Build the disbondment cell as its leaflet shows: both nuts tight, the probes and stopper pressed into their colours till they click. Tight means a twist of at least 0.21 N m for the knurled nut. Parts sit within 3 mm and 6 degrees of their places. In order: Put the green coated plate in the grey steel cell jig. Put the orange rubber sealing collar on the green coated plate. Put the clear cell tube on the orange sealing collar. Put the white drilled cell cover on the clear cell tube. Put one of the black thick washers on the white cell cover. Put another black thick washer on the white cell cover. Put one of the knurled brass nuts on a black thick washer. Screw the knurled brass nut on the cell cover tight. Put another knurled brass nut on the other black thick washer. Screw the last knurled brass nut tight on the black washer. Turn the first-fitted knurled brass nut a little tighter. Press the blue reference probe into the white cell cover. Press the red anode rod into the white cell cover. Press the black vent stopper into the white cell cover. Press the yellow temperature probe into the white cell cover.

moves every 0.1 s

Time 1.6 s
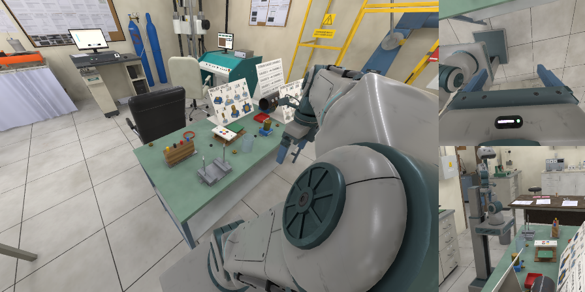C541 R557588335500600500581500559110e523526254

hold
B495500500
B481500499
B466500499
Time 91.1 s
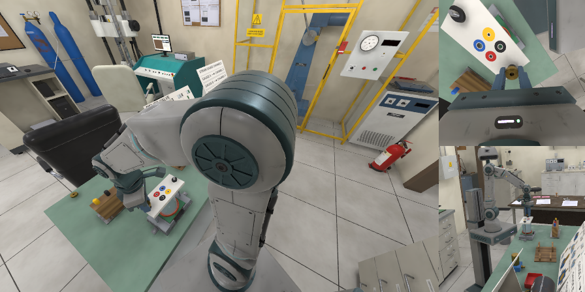C541 R434626307501600500531500405026e503523277

R500500499501550501500
R500500499501531501500
R500500499501512501500
hold
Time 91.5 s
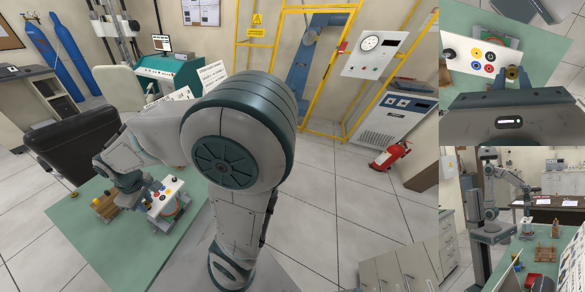C541 R435626307501600500484500401026e504523277

hold
R500500499501499501514
hold
hold
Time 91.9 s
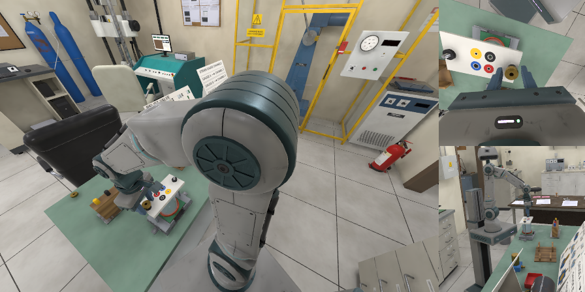C541 R434626307500600500483500401040e504523277

hold
R500500500500496500500
R500500500500478500500
R500500500500459499500
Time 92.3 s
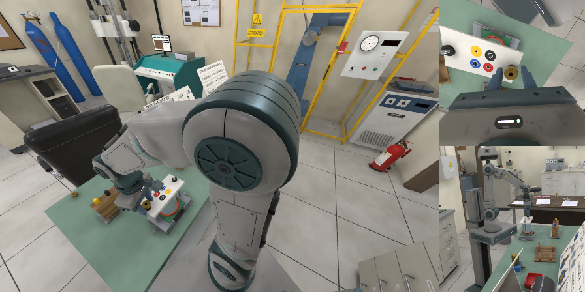C541 R434626307500600500496500400040e504523277

R500500500500449499500
R499500500500447499500
R500500501500447500500
R500500501500447500500
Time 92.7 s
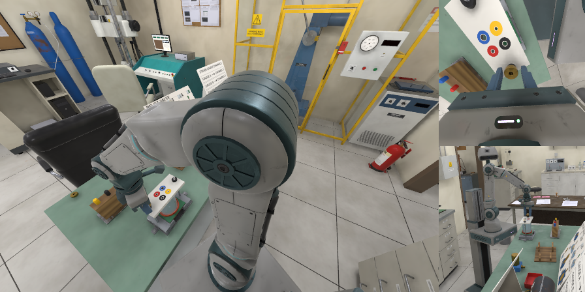C541 R434626307500600501567500425040e504523277

R500500500500447499500
R500500500500447499500
R500500500500447499500
R501500500500447499500
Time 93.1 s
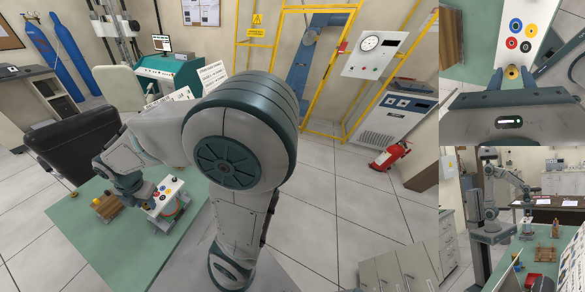C541 R434626307500600501599500484040e504523277

R500500500499446499500
R500500500499446499500
R500500501500447500500
R500499500500447500500
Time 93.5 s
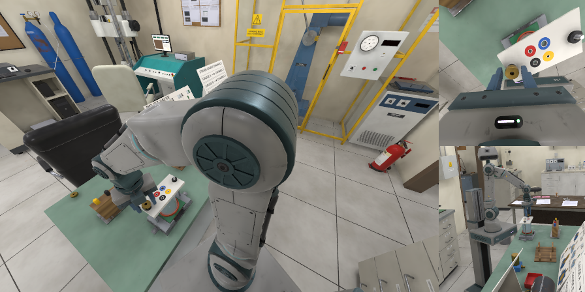C541 R434626307500600500580499559040e504523277

R500499500500447499500
R500500500500447499500
R500501500500447499500
R500500500500447500500
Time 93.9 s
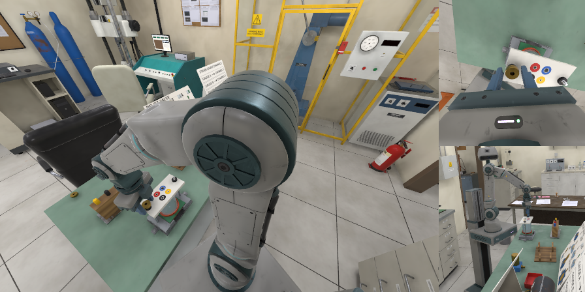C541 R434626307500600501505499600040e504523277

R500500500500447500500
R500500500500447499500
R500500501500447499500
R500500501500447500500
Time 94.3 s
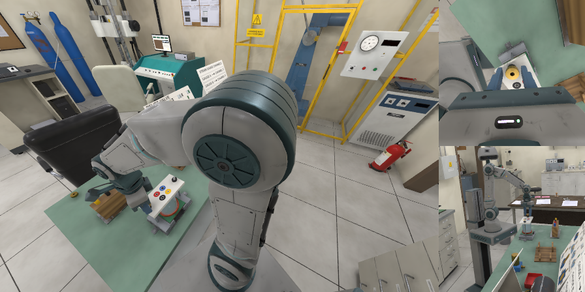C541 R434626307500600501441500581040e504523277

R501500500500447500500
R501500499500447499500
R500500500500447499500
R499500501500447500500
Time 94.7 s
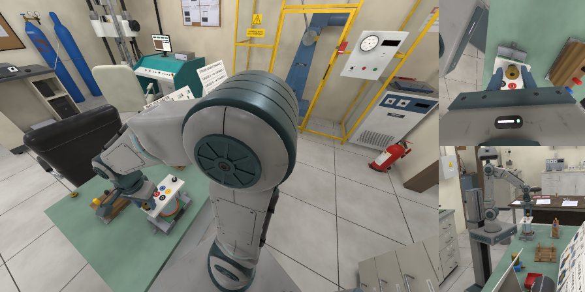C541 R434626307500600501401500515040e504523277

R500499501500447500500
R500500500500450499500
R500500500500468500500
R500500500500488500500
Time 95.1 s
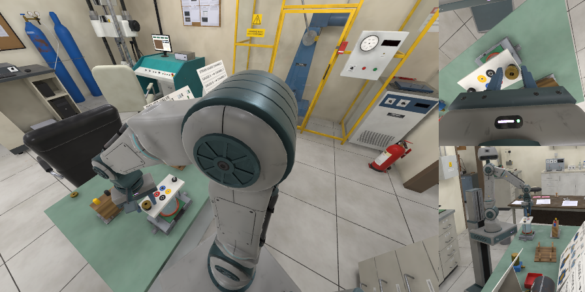C541 R434626308500600501418500443040e504523278

hold
hold
R500500500500501500460
hold
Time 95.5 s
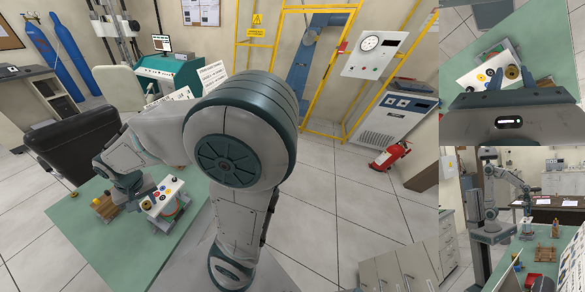C541 R434626308500600501419500442031e504523277

R500500500500500500500
hold
R500500500500503500500
R500500500500522500500
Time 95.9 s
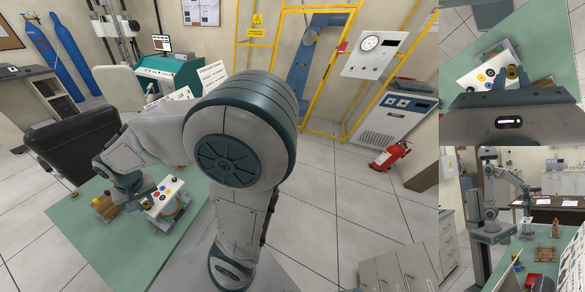C541 R434626308500600501418500443026e504523277

R500500500500542501500
R500500500500551501500
R500500500500553501500
R500500500500553501500
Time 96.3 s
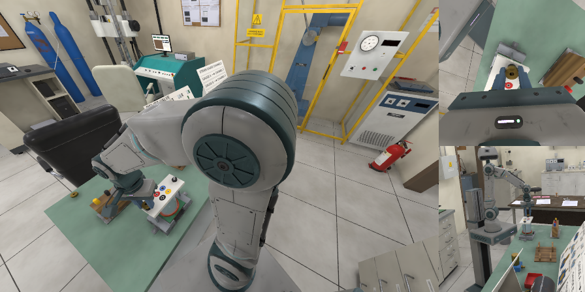C541 R434626308501600500400500508026e504523277

R501500500500553501500
R501500500501553501500
R501500500501553501500
R501500500501553501500
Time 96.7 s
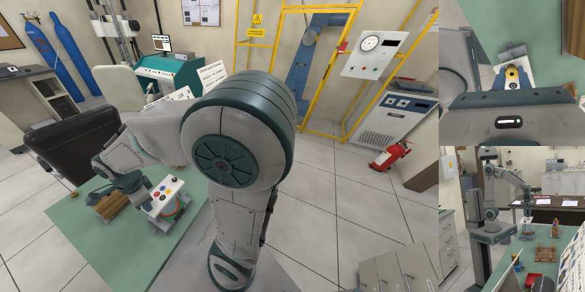C541 R434626307501600500435500576026e504523277

R501500500501554501500
R501500500501554502500
R501500500501553502500
R501500500501553501500
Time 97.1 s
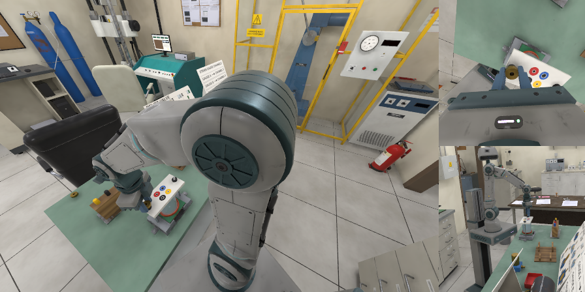C541 R434626308500600500498500600026e504523277

R501500499501553500500
R501500499501553501500
R501500499501553501500
R501500499501554500500
